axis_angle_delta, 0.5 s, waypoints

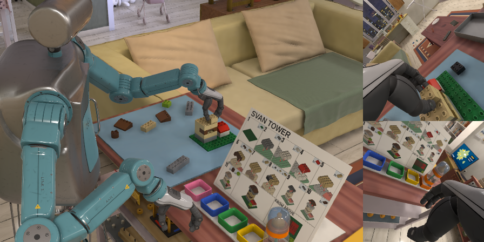R 385 -321 947, 0 0 -100, 100 0 0, 57, tips 15 10 124, 21 83 125, 4 83 125. L 567 322 917, 1 0 -100, -87 -50 -1, 26, tips 15 -24 124, 21 -66 125, 4 -66 125. Base. Camera 308 -1316 1852, 7 86 -50, 100 -8 1

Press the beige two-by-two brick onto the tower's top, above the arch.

right position: 0.0 0.0 0.0; gripper: 5.7; thumb: 0.0 -0.1 0.0; index: 0.0 0.0 0.0; middle: 0.0 0.0 0.0
left position: 0.0 0.0 -1.1; rotation: -0.04 1.00 -0.04 0.2; gripper: 1.1; thumb: 0.1 -1.6 -0.4; index: 0.0 1.1 -0.3; middle: 0.0 0.6 -0.2
base: 0.0 0.0 0.0
